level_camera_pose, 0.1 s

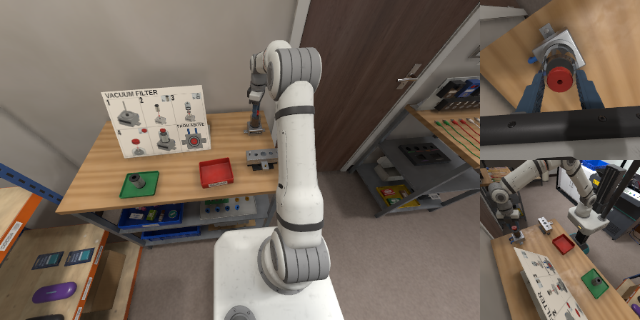R 80 525 712, 1 100 -1, -33 -1 -94, 40. Camera 657, 0 79 61, 100 0 0
R520631428501600499467499406040

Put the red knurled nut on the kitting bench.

R520631428500600500425500433040
